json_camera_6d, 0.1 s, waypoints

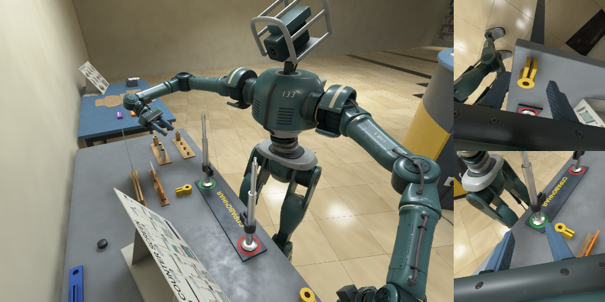R -268 -94 1039, 79 61 6, -33 50 -80, 48. L 265 398 568, -19 57 80, -88 25 -40, 56. Base. Camera 721, 0 -85 -52
{"right": {"position": [-0.268, -0.094, 1.039], "rotation": [0.523, -0.609, -0.596, -0.326, 0.503, -0.800], "gripper": 0.048}, "left": {"position": [0.265, 0.398, 0.568], "rotation": [0.429, 0.779, -0.457, -0.883, 0.253, -0.396], "gripper": 0.056}, "base": [0.000, 0.000, 0.000]}

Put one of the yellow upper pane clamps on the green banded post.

{"right": {"position": [-0.268, -0.093, 1.039], "rotation": [0.528, -0.604, -0.597, -0.321, 0.508, -0.799], "gripper": 0.048}, "left": {"position": [0.256, 0.413, 0.593], "rotation": [0.431, 0.777, -0.459, -0.882, 0.254, -0.398], "gripper": 0.056}, "base": [0.000, 0.000, 0.000]}
